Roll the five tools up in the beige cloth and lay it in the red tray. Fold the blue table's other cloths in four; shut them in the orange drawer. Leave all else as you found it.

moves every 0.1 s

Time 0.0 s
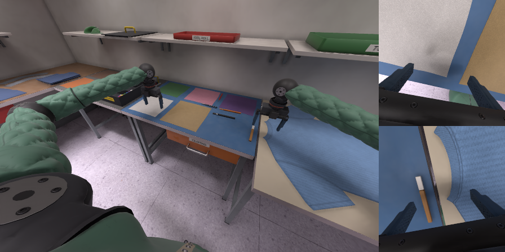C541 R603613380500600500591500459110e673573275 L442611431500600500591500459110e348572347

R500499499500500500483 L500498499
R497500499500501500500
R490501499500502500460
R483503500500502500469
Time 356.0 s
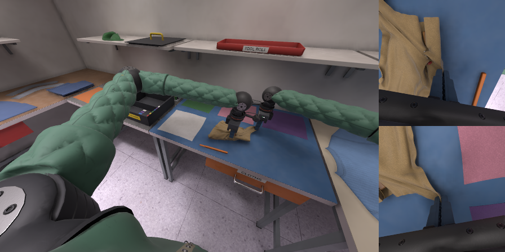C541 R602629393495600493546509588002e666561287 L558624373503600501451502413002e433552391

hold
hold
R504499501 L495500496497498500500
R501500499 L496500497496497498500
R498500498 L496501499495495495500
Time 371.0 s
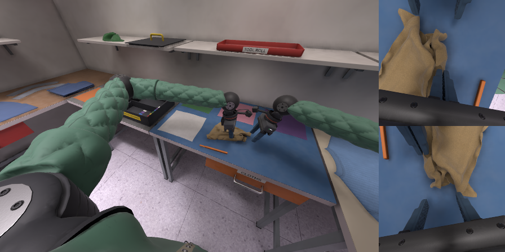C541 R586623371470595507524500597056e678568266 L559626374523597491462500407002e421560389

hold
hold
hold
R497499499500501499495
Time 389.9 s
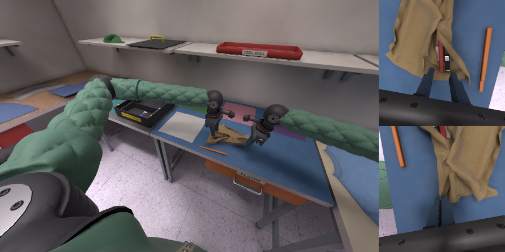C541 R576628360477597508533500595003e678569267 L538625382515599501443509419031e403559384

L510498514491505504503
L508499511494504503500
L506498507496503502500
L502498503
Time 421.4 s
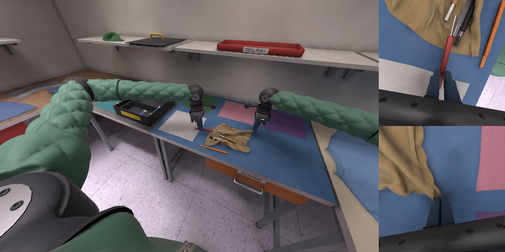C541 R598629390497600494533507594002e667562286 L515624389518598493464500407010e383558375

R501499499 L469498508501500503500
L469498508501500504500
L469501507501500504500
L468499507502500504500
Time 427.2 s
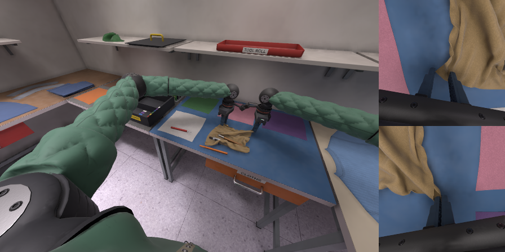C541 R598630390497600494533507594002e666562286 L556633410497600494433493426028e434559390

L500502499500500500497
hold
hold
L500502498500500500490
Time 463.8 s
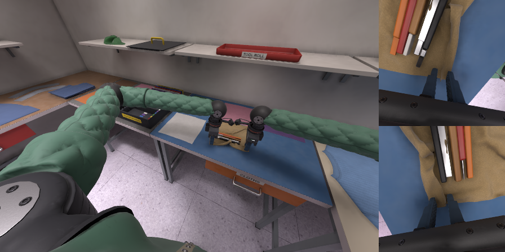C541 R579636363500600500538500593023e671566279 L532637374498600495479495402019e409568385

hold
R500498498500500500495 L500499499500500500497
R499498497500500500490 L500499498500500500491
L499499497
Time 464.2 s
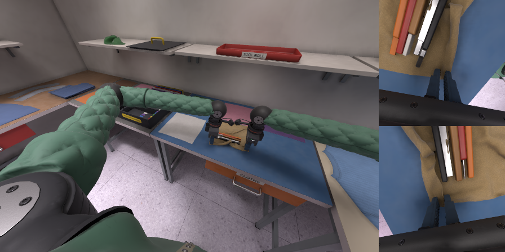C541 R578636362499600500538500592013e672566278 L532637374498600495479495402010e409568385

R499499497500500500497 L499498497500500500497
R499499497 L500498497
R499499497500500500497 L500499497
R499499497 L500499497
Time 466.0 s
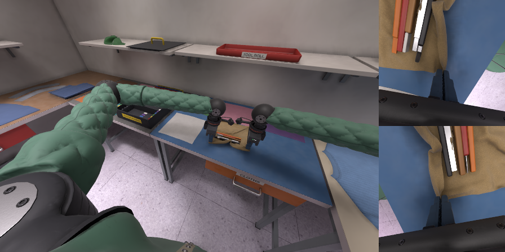C541 R578631359500600500541500591003e673563277 L530633373499600498466498406002e406565385

R502485496 L495484506502509499500
R501485496 L495483510501506499500
R501486496 L494483513501503499500
R501488497 L493484515
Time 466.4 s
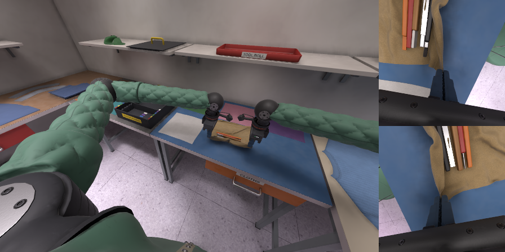C541 R579625358500600500543500590003e674560276 L528626377500600500457500410002e402561384

R501490498 L494487512
R500493498500501500500 L496490508
R500496498 L498494504
hold
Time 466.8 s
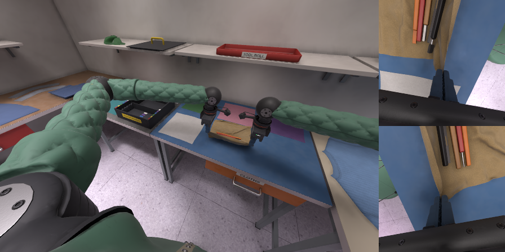C541 R579623357500600500544500590003e674559275 L526623381501600500457500410002e400560383

hold
hold
R502497503498500501500 L502498503498501501500
R504496507496500502500 L504496507496501502500
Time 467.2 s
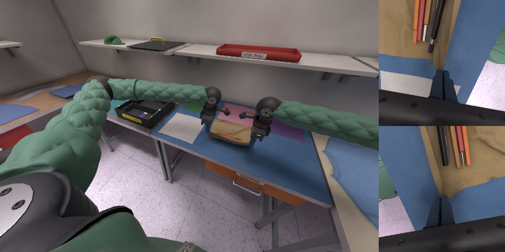C541 R579622358500600499544501590003e674559276 L526622382500600499456499410002e401560384

R506495512493500503500 L507494511494500504500
R507495514492500504500 L508494514492500504500
R507496516492500504500 L509496515491500504500e522499507
R508498516492500504500e491503514 L507499516491500504500
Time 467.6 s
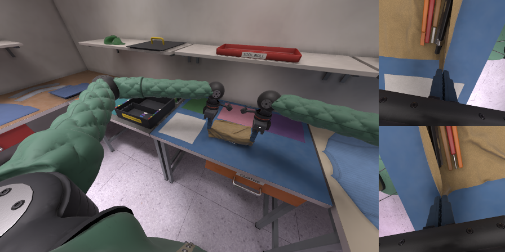C541 R582621364494599488543513589003e672560279 L529621388495599488457487411002e407559385

R507500515491500504500e490504515 L508500515492500504500
R507502515492500504500e489506515 L507502515492500504500
R507506514492500504500 L507506514492500505500e525510506
R507508514492500504500e488511516 L506508513492500505500
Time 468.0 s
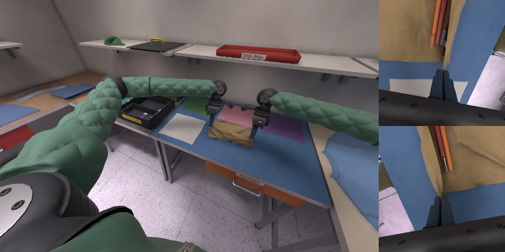C541 R585623371488596476542527587003e668562284 L532623395488596476458473413002e414560387

R506511512491500504500 L506511512492500504500
R505509512492500504500 L506509512492500504500
R504514509492500504500 L504514509492500504500
R505514508493500504500 L504514508493500504500
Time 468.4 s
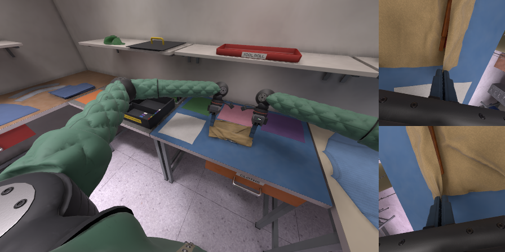C541 R587628376482592464540540583003e664566289 L535628400483592464460460418002e422563389

R503514507493500503500 L504514507494500503500
R503513505494500502500 L503512505495500503500
R502510503496500502500 L502509503496500502500
R501506501498500502500 L501506501497500501500
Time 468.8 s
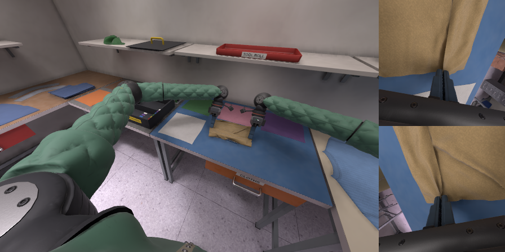C541 R589634378479587456538549579003e661570292 L536634402479587456462451421002e427568389

R500501500499500501500
L500499500
hold
R500499499
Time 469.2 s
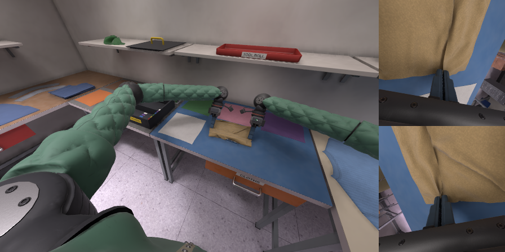C541 R589635379478587455537550578003e660571292 L536635403479587455462450422002e428568389

L500498498
R499495496502500499500 L499495496502500499500
R498490493505500498500 L497490493504500498500
R496484490507500496500e506490495 L496484490507500497500
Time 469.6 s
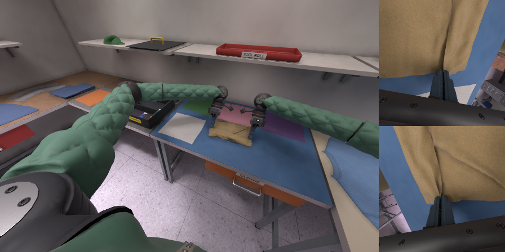C541 R588634377479588458538547580003e662570290 L535634401480588458462453420002e426567388

R494482488509500495500e507487493 L495482487509500496500e488491499
R494483486511500495500 L494484486511500495500
R494488485512500495500 L494487486512500494500
R494492484513500494500 L493492485513500493500
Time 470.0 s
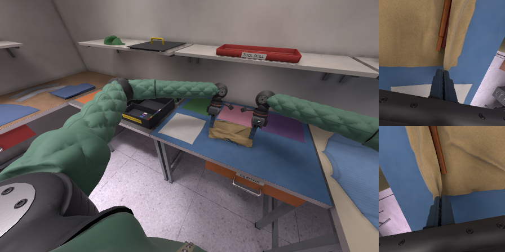C541 R586628373486595472541531586003e667564285 L533628397487595472459469414002e417563388

R493492485513500493500 L493492484513500493500
R493493484514500493500 L493493484513500493500
R493495483514500494500 L493494483514500493500
R493499482513500494500e507496489 L493499482514500494500
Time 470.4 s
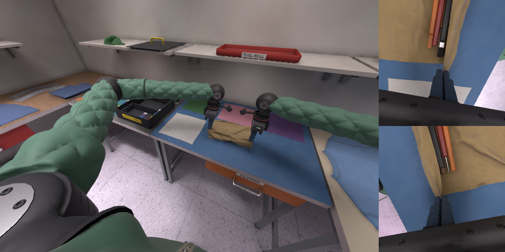C541 R583626366496600492543509590003e672561279 L531625390497600492457491410002e407561385

R492503481513500494500e506497491 L492503481513500494500
R491506481513500493500 L491506481513500494500e484503495
R492509481513500493500 L491509482513500494500
R493508484513500494500 L494508484513500493500
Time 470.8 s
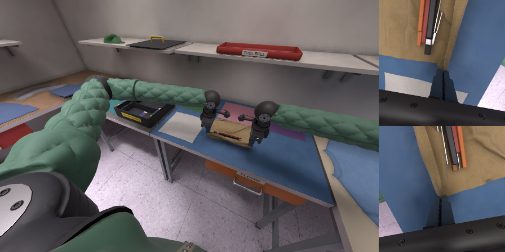C541 R580626359506599511543488590003e675558275 L527626383505599511457513411002e399559383

R494513485513500494500 L494514485513500494500
R495515487513500494500 L495515487513500494500
R496513489511500495500 L496512489511500495500
R497510491509500496500 L496510491508500496500
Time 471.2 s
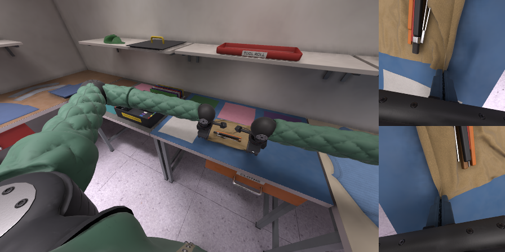C541 R577632354514595528541468586003e676562273 L525632378514595529459532415002e394564381

R497505494506500497500 L498505494506500497500
R498502496 L499502496
hold
hold
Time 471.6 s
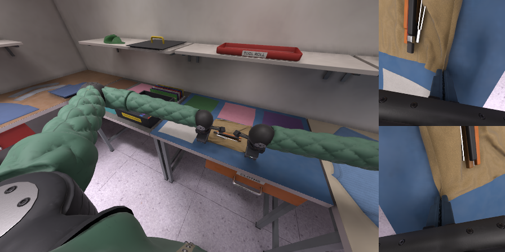C541 R577634352516593533540463584003e676564272 L524634376516593534460537416002e393565380

hold
hold
R500499498502500499500 L499499497502500499500
R499500496503500499500 L498499495503500499500
R498500495504500499500 L497500494503500498500
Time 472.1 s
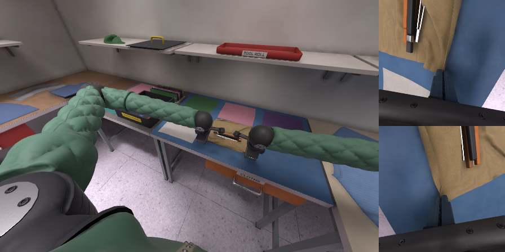C541 R577634352517592535540461583003e676564272 L524634376517592535460539417002e392566380

R498499495503500499510 L497499495503500498510
R500499498502500499507 L499499498502500499508
R501498501501500499509 L501498500501500500508
R502498502 L502497502
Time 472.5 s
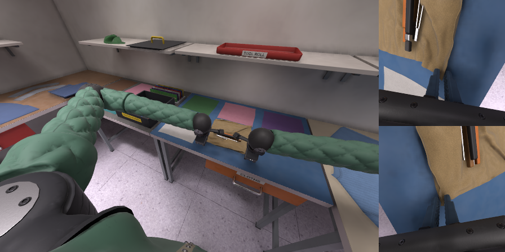C541 R576634351518591538539458582010e676565272 L523634375519591538461542418009e391566379

R501497501500500500505 L501496502500500500506
R500493499 L500493499
R499489497 L499489496
R498487497499500501500 L499486496499500501500
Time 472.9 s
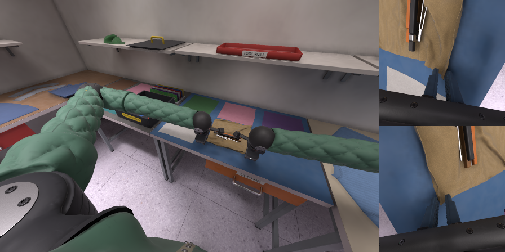C541 R576632351518591538539458582015e676563272 L523632375519591538461542418015e391565379

R497487498497500501505 L501486499497500502503
R496490504494500503500 L504489505494500503500
R496494509492500504500 L506492510491500504500
R497497512491500505500 L507493512490500505500
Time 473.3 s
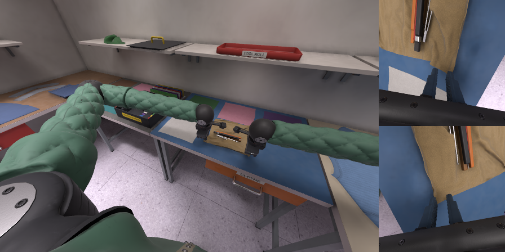C541 R575628353515594531540466585020e675561274 L525628377515594530459533415018e393562381

R497497512490501505505 L508493512489500505504
R497496511490500505500 L509493512489500505500
R497497512490500505500 L508494512490500505500
R497500512490500505500e491501514 L508497513491500505500e518496507
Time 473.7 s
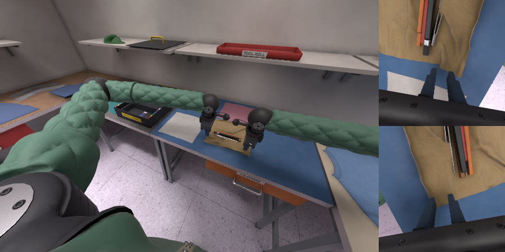C541 R574628359508598516543482589025e672561278 L528626383508599515457516411022e398560383

R496503512491500505504 L509499514492500504500
R495505513492500504500 L508500514492500504500
R496506511493500504500 L507501512493500504500
R497504508494500503500 L506501509495500503500
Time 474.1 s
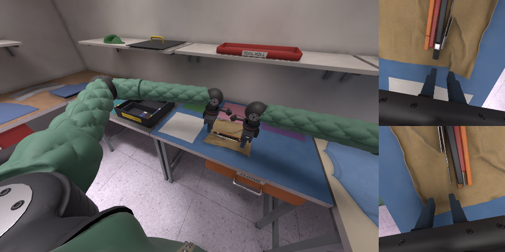C541 R572630364502600504543496590029e669562283 L531626388502600503457503410022e405559385

R498502505496500502500 L504500505497500501500
R499500502 L502499502
hold
hold
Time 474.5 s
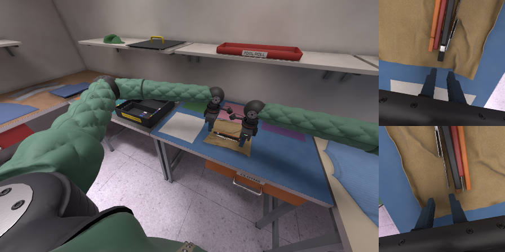C541 R571631366500600500543500590029e667563285 L532627390501600500457500410022e406560385

hold
R500502500
R499504500
R497506501
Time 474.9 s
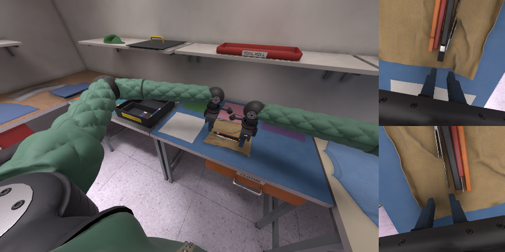C541 R571632366500600500543500590029e667564285 L532627390501600500457500410022e406560385

R496507501
R493505502
R491501503
R490499504
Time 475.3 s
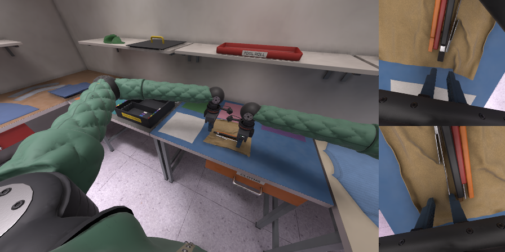C541 R568635367500600500543500590029e665565288 L532627390501600500457500410022e406560385

R490498504
R489498504
R489499504e491501512
R490499504 Le505501502
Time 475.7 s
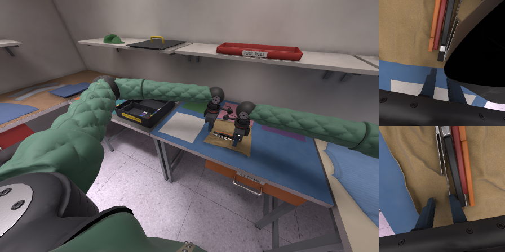C541 R564634370500600500543500590029e662565292 L532626390501600500457500410022e406560385

R490498504e491503510
R491497503e491501510 Le505500501
R492497503e491500509
R493502501
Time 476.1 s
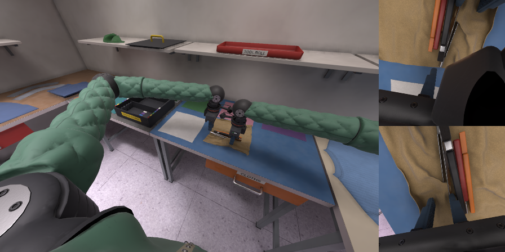C541 R560633371500600500543500590029e659564295 L532626390501600500457500410022e406558385

R495498502
hold
hold
hold
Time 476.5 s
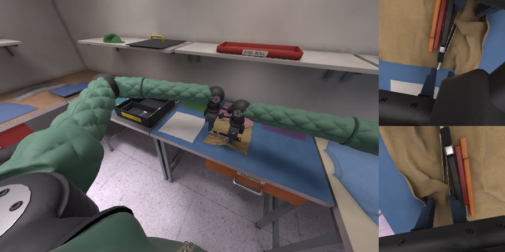C541 R559634372500600500543500590029e658564296 L532626390501600500457500410022e406558385

hold
L502501500500502501500
R500499499 L503505501500504501495
L504509502500504500500
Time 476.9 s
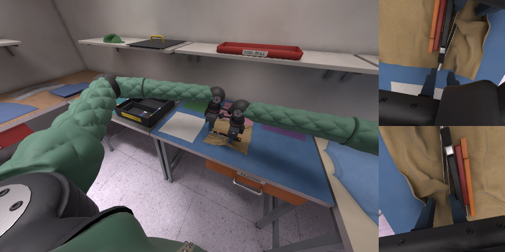C541 R559634372500600500543500590029e659565296 L533627391500600500454500411022e408558386

L503512502500503500500
L501513500
L500513499
L500509499
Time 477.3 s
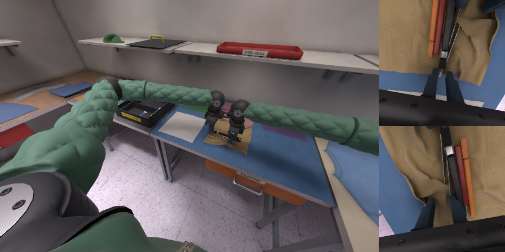C541 R559634372500600500543500590029e658565296 L533633391500600500452500412017e409561386

L501505499
hold
hold
L500498499500500500497
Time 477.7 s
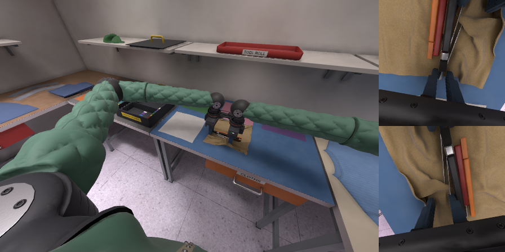C541 R559634372500600500543500590029e658565296 L534635391500600500452500412017e409562386

hold
L500499499
hold
hold
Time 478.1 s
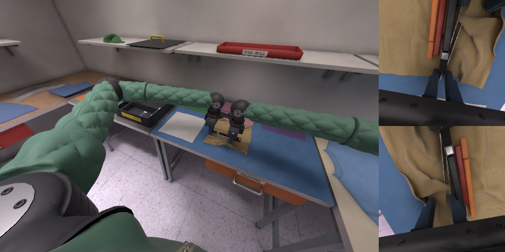C541 R559634372500600500543500590029e658565296 L534635391500600500452500412014e409562386

hold
L500498498500500500495
hold
L501498499501500500497
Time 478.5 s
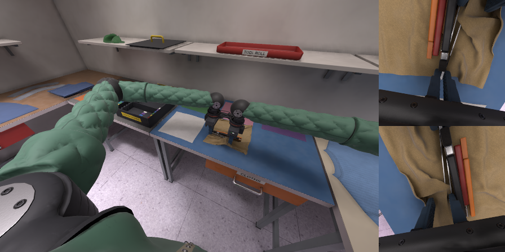C541 R559634372500600500543500590029e658565296 L533635391500600499452500412008e409562386

hold
L500499499500500500500
L500499499
hold
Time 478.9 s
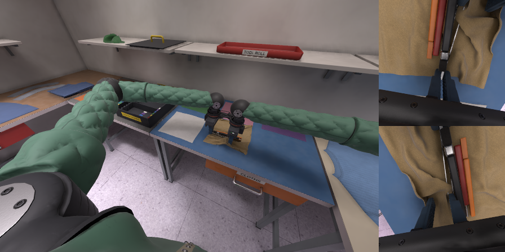C541 R559634372500600500543500590029e658565296 L534635391500600500452500412006e409562386

hold
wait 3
R503499497 L498498500
R507499495 L496498501
R510498494 L493498501
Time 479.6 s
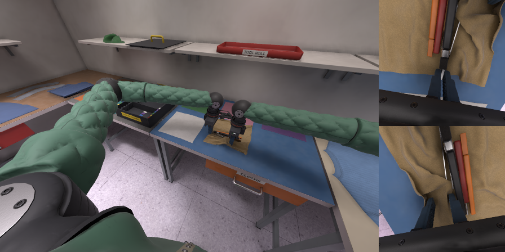C541 R560634371500600500543500590029e659565295 L532635392500600500452500412006e408562385

R512498493 L492498502
R512497493 L491498503
R511495495 L491498502
R506490498 L490498502
